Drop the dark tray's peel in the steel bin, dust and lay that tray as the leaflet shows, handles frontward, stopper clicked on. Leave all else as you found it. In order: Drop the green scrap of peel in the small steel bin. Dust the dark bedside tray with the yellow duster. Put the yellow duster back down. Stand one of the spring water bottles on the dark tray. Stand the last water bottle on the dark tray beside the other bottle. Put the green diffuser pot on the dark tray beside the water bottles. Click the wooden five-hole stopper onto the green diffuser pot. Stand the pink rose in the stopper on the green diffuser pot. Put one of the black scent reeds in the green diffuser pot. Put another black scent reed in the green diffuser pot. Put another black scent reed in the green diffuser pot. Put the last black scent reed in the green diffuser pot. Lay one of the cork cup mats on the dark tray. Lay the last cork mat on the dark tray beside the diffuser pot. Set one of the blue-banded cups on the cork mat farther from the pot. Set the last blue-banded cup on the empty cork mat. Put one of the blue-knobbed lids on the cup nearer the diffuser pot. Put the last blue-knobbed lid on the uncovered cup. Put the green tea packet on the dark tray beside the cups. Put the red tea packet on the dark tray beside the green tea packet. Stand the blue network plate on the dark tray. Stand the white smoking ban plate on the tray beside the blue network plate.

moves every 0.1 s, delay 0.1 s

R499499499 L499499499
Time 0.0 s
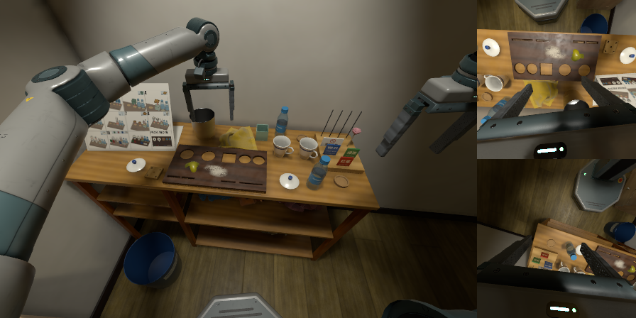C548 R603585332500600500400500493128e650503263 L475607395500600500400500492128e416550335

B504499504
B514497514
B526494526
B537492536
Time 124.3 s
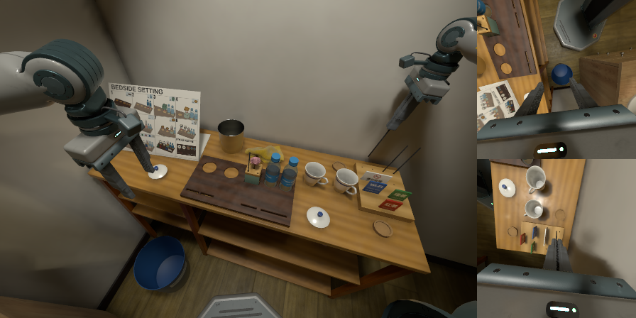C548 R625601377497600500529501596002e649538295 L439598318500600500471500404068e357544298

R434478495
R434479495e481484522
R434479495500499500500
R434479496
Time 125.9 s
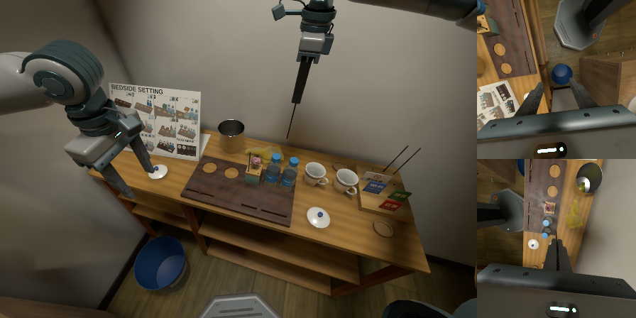C548 R538574374500600499529501596002e608515326 L439598318500600500471500404068e357544298

R441516497e452500521
R451535498
R464550499
R477558499
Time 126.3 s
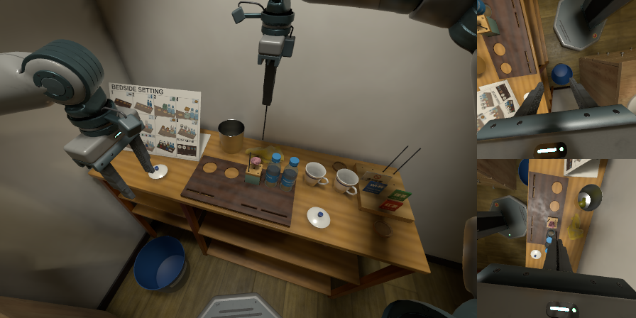C548 R520576373500600500529500596002e593513333 L439598318500600500471500404068e358544298

R488562499
R495558498
R499547498
R500532498500500500500
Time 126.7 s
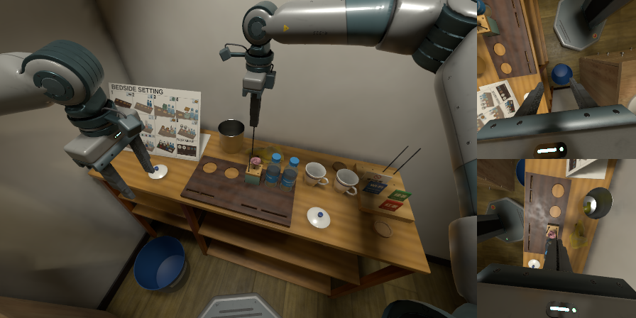C548 R512598373500600500529500596002e589524337 L439598318500600500471500404068e358544298

R501517499
hold
hold
hold
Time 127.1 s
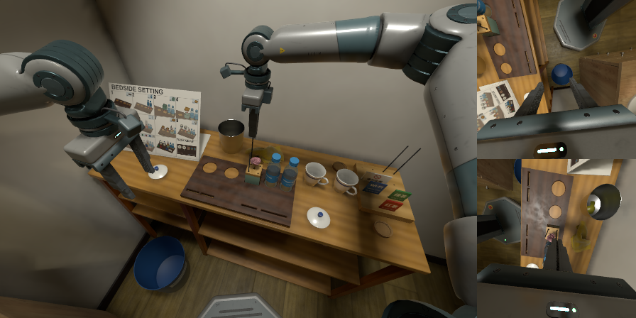C548 R511607373500600500529500596002e589528339 L439598317500600500471500404068e357544298

hold
hold
hold
R502499499
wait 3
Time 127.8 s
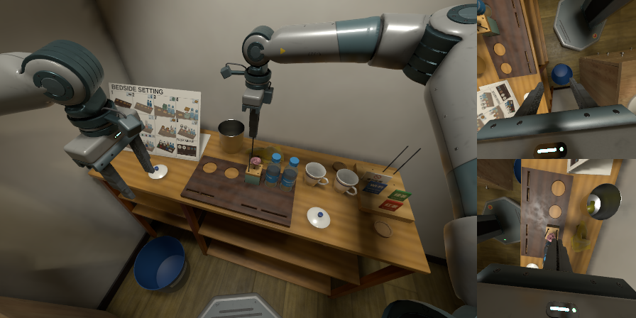C548 R512607373500600500529500596002e589528339 L439598318500600500471500404068e357544298

hold
R501500499
R501503499e499500500
R501505499
R501506499
R501506499
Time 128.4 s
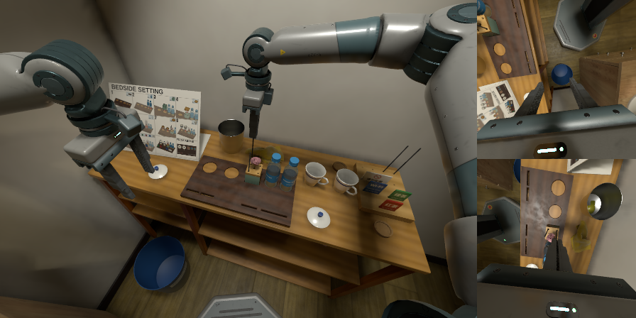C548 R512608373500600500529500596002e589528339 L439598318500600500471500404068e357544298

R501506499
R501506499
R501506499
R501506499
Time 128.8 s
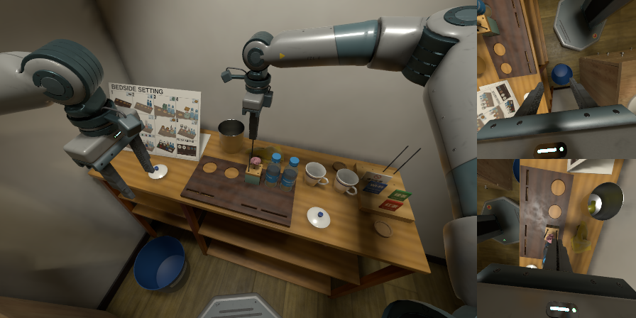C548 R512610373500600500529500596002e589529339 L439598318500600500471500404068e358544298

R501504498
hold
hold
hold
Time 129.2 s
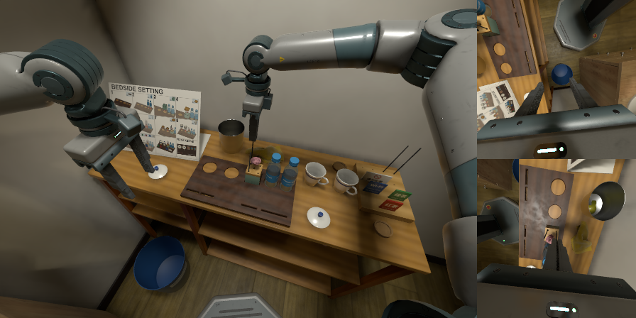C548 R512611373500600500529500596002e589530339 L439598318500600500471500404068e358544298

R501508499
R501516499
R501526499
R501530499
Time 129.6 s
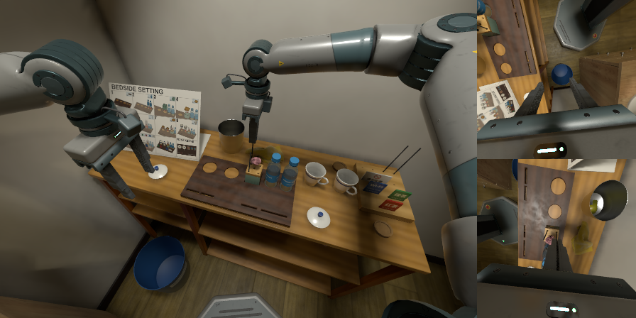C548 R512615373500600500529500596002e589531339 L439598318500600500471500404068e358544298

R501529499
R501523499
R501514499
hold
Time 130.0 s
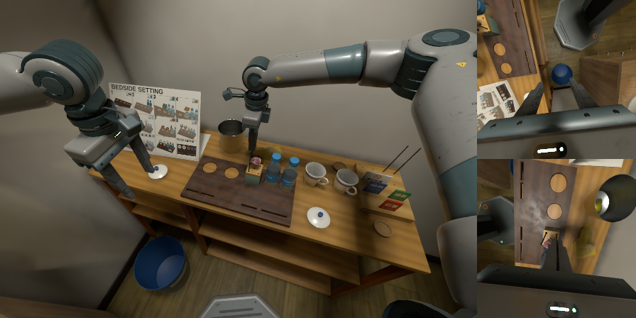C548 R512624373500600500529500596002e588537340 L439598318500600500471500404068e357544298

hold
hold
hold
R501499499500500500513
hold
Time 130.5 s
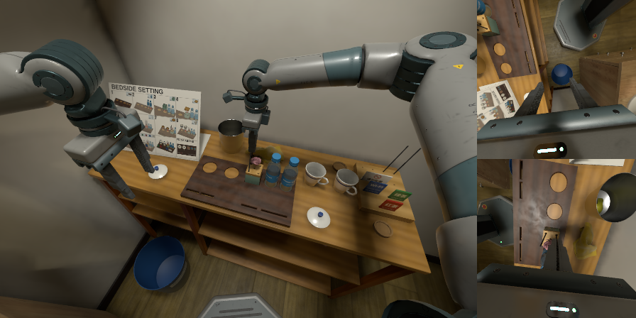C548 R512625373500600500529500596002e588538341 L439598318500600500471500404068e358544298

hold
hold
hold
hold
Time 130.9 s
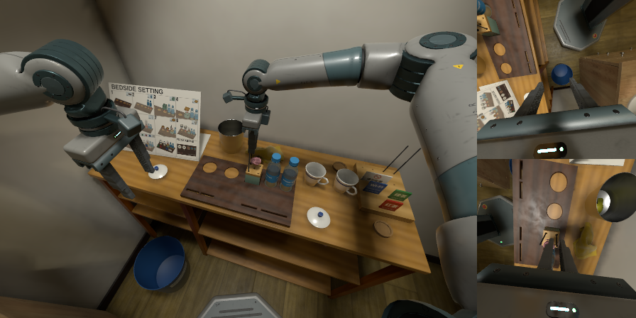C548 R512625373500600500529500596015e588538341 L439598318500600500471500404068e357544298

R500488499500500500507
R502477499
R512465498
R526461496e521478489
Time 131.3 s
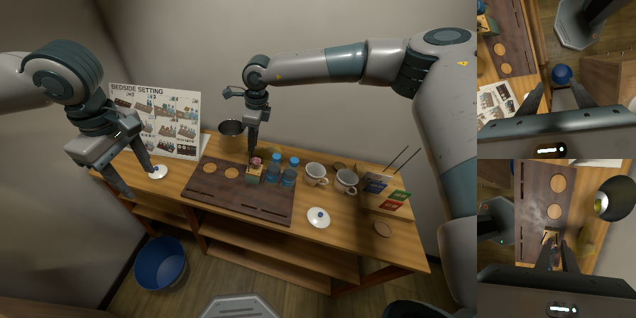C548 R512621373500600500529500596022e588536340 L439598317500600500471500404068e358544298

R542466495
R555475495
R563485494500500500500
R566491495
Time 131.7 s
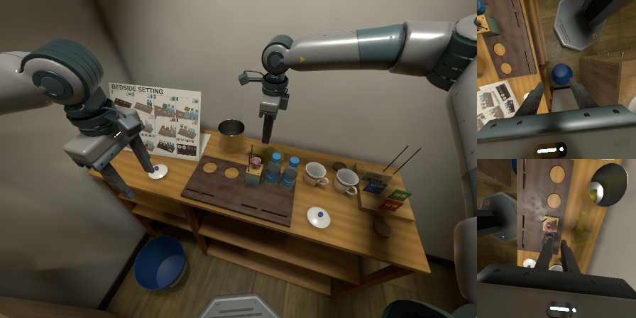C548 R526610372500600500529500596022e599530336 L439598318500600500471500404068e358544298

R567494495e550500472
R568496496
R567497497
R567499498
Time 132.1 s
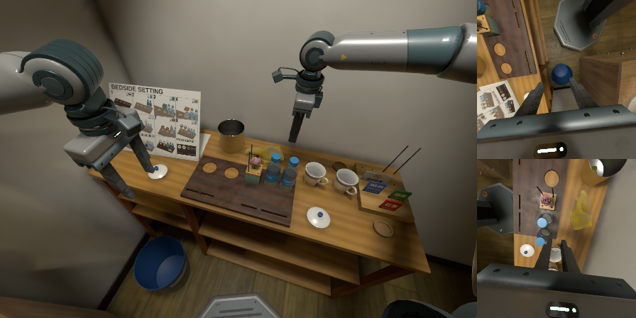C548 R548608371500600500529500596022e617530326 L439598318500600500471500404068e357544298

R567499499
R568500499
R568501499e534508469
R567502500e531507469
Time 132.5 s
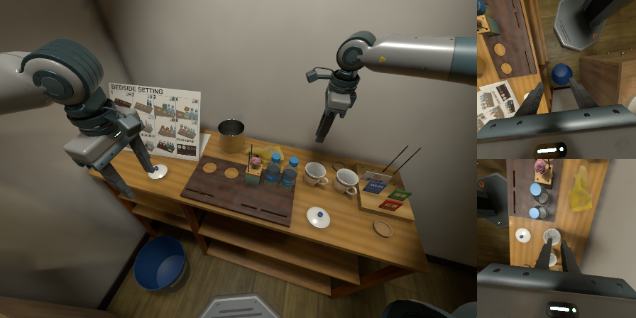C548 R570609371499600500529500596022e631533315 L439598318500600500471500404068e357544298

R567502500
R567503500
R567503500
R566503501
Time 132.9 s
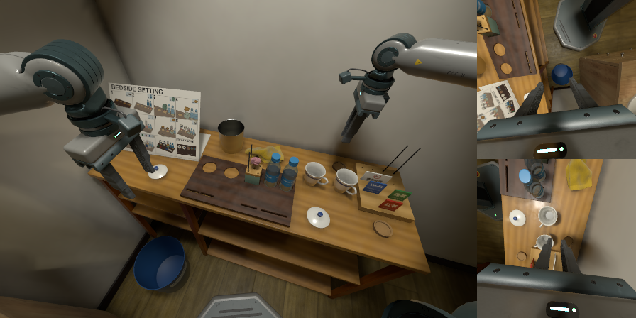C548 R593610372499600500529500596022e642536304 L439598318500600500471500404068e357544298

R566502501e517507477
R567502500e515505478
R567502500
R566502500
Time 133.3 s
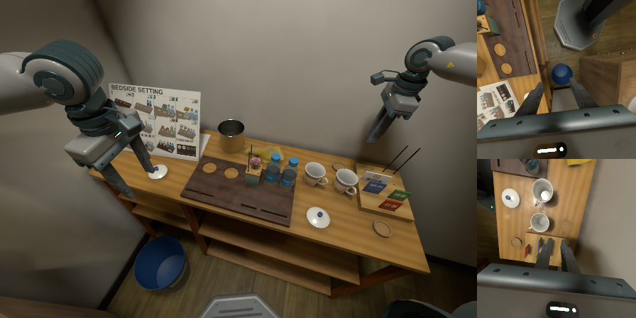C548 R612611372499600500529500596022e649539295 L439598318500600500471500404068e357544298

R566503501
R566503501
R565504500
R561505500
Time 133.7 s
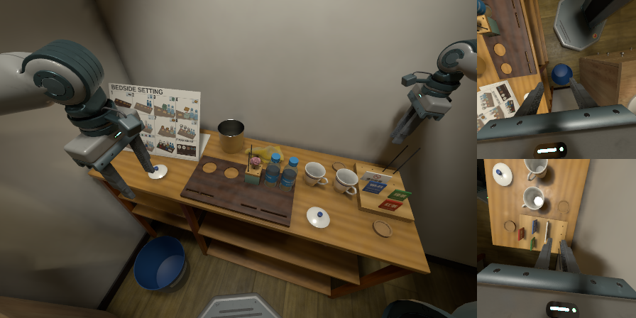C548 R637612373499600500529500596022e652542290 L439598318500600500471500404068e357544298

R551506500
R538506500
R522504499
hold
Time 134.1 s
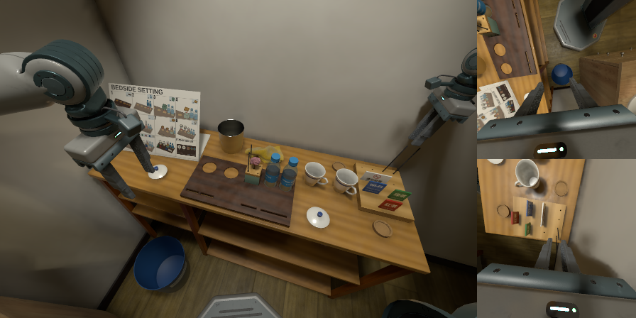C548 R653615373499600500529501596022e653544288 L439598318500600500471500404068e357544298

hold
hold
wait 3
R497498499
hold
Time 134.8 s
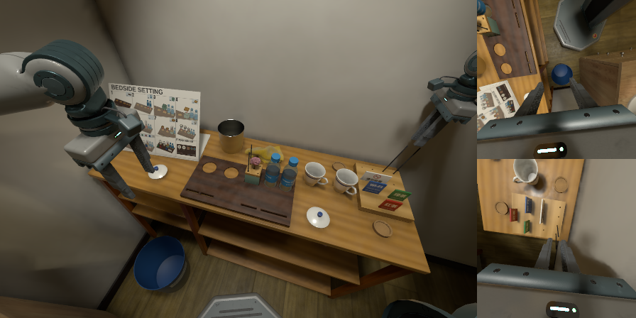C548 R656615373500600500529500596022e653544288 L439598318500600500471500404068e357544298

hold
hold
hold
R495505502500500501500e496498507
R491511505500500503500
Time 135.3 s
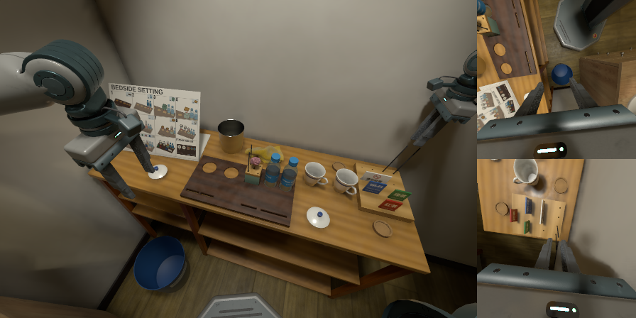C548 R655615373500600500529500596022e653544288 L439598318500600500471500404068e357544298

R491521505
R493527502500500503500
R496528500
R498522498500500501500
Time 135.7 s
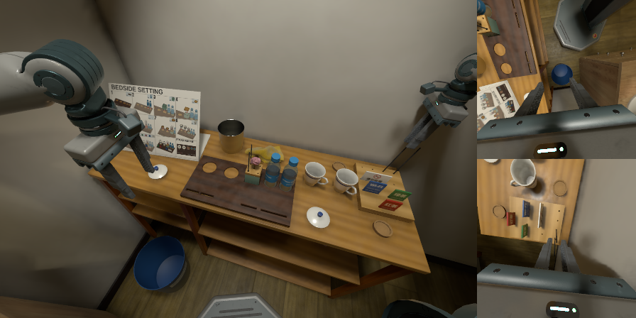C548 R653621375497600500529501596022e652545290 L439598318500600500471500404068e357544298

R499513498
R499505499
hold
hold
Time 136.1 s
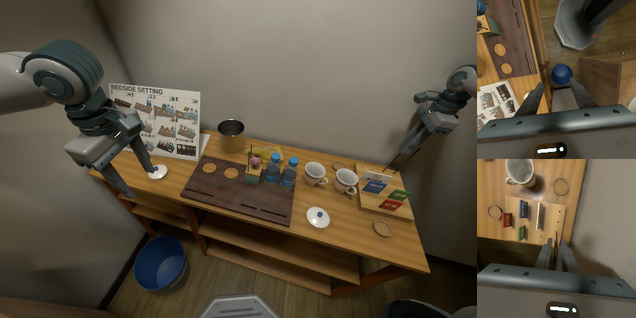C548 R653627375496600499529502596022e652547291 L439598318500600500471500404068e357544298

hold
R499498499500500500478
hold
hold
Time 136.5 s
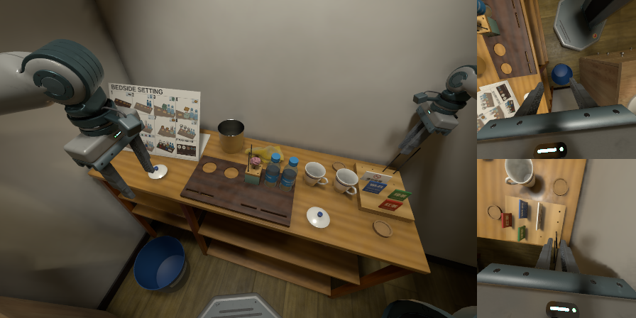C548 R653627375496600499529502596005e652547291 L439598318500600500471500404068e357544298

hold
R499497499
R500487499
R500475499
R497458498
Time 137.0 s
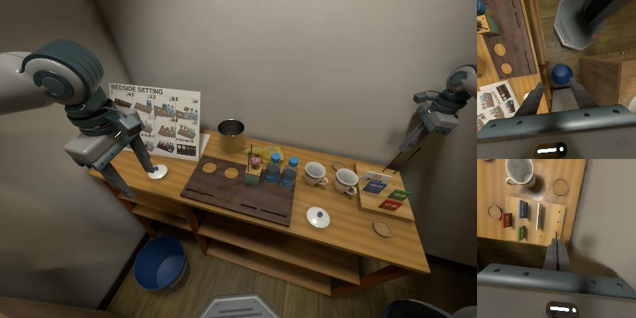C548 R652627375496600499529502596002e652547291 L439598318500600500471500404068e357544298

R490447497
R474446496
R458451494e497481502
R446460493499500499500e495482505
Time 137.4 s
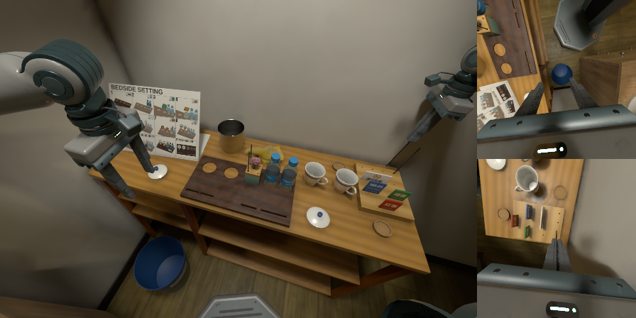C548 R650612375496600500529501596002e652543290 L439598318500600500471500404068e357544298

R439466493e494484506
R435472492e493486508
R434475492500500500500
R433477492
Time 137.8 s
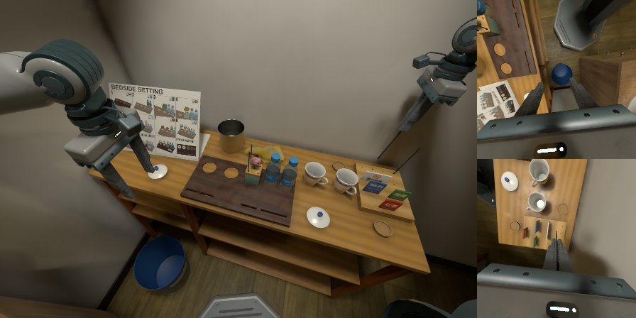C548 R634601373497600500529501596002e651537290 L439598318500600500471500404068e357544298

R433478492500500500500
R432479492
R432478492500500500500e481483523
R433478492e478481525
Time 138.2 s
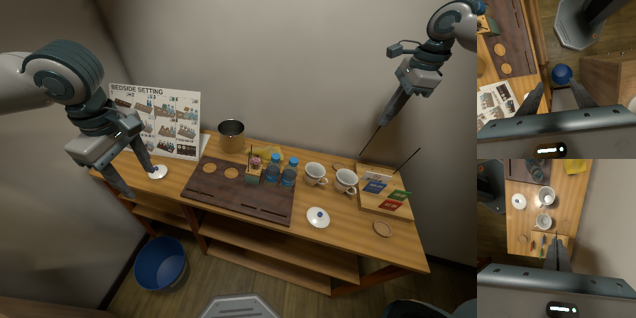C548 R609593371498600500529501596002e648533295 L439598318500600500471500404068e357544298

R433478492e476479525
R433479491500500500500e473479527
R433479492e470479528
R433478492e467478529
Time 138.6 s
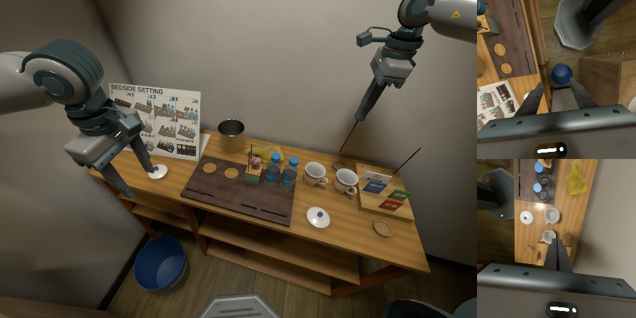C548 R587586369499600500529500596002e641526303 L439598318500600500471500404068e357544298

R433479492500500500500
R433478492
R433479492
R433479492500500500500e455478528
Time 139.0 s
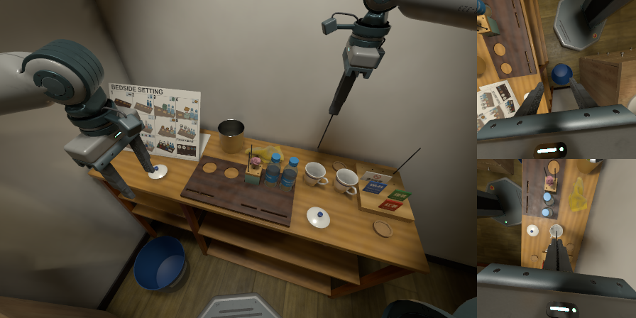C548 R565579366499600500529500596002e630519312 L439598318500600500471500404068e357544298

R433481492e453478526
R433487492e450480526
R433495492500500500500
R436510493
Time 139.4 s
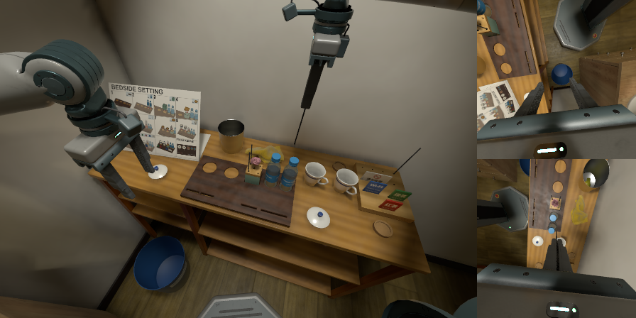C548 R542573364500600500529500596002e615511320 L439598318500600500471500404068e357544298

R442526493500500500500
R455543494
R468555495e475522521
R482562497
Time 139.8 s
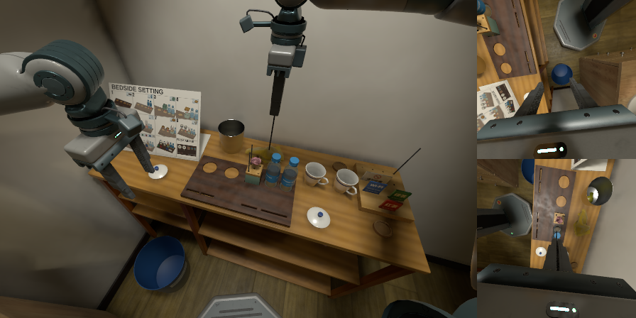C548 R523580362501600500529500596002e600511329 L439598318500600500471500404068e358544298

R491563498
R497554498
R500542498
R501525499
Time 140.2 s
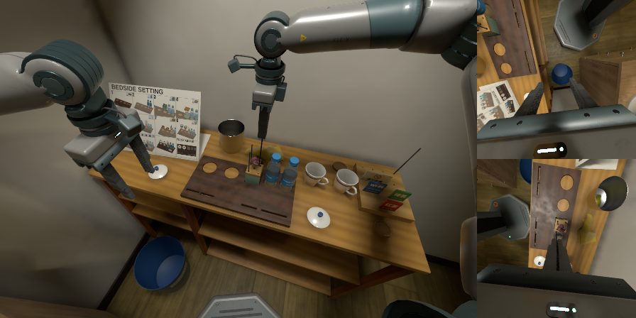C548 R518598362501600499529500596002e597521334 L439598318500600500471500404068e358544298

hold
hold
hold
hold
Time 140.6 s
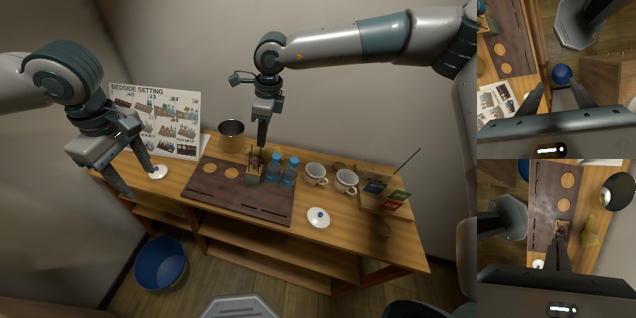C548 R517607362500600500529500596002e597524335 L439598318500600500471500404068e357544298

hold
hold
R502500499
hold
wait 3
